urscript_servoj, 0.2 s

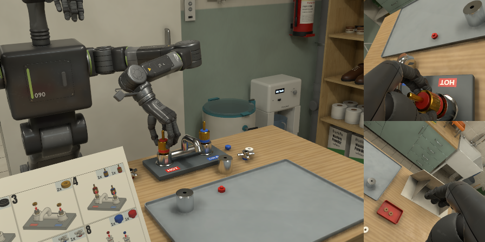R joints 139 3 -75 64 -90 107 -118, 436 39 1341, 0 0 -100, 100 0 0, 96, tips 15 -12 123, 21 106 124, 4 106 125, -13 107 122, -28 104 102. L joints 101 54 -100 122 56 -94 104, 464 257 939, 0 0 -100, -81 -58 0, 26, tips 15 -28 124, 24 -69 125, 5 -69 125, -10 -40 62, -21 -39 56. Torso joints 260. Camera 1453 -177 1402, -84 43 -34, 46 88 -4
servoj([2.4190, 0.0592, -1.3123, 1.1216, -1.5682, 1.8680, -2.0645]) # right
rq_move(0) # right
set_thumb([0.015, -0.012, 0.123]) # right
set_index([0.021, 0.106, 0.124]) # right
set_middle([0.004, 0.106, 0.125]) # right
set_ring([-0.013, 0.107, 0.122]) # right
set_little([-0.028, 0.104, 0.102]) # right
servoj([1.7700, 0.9459, -1.7390, 2.1350, 0.9723, -1.6371, 1.8089]) # left
rq_move(185) # left
set_thumb([0.015, -0.028, 0.124]) # left
set_index([0.024, -0.069, 0.125]) # left
set_middle([0.005, -0.069, 0.125]) # left
set_ring([-0.010, -0.040, 0.062]) # left
set_little([-0.021, -0.039, 0.056]) # left
set_torso([0.260])

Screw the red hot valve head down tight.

servoj([2.4181, 0.0586, -1.3125, 1.1224, -1.5682, 1.8675, -2.0630]) # right
servoj([1.7713, 1.0663, -1.7386, 2.1698, 0.9564, -1.3993, 1.4627]) # left
rq_move(225) # left
set_thumb([0.018, -0.057, 0.113]) # left
set_index([0.021, -0.052, 0.120]) # left
set_middle([0.006, -0.052, 0.119]) # left
set_ring([-0.010, -0.040, 0.060]) # left
set_little([-0.020, -0.039, 0.054]) # left
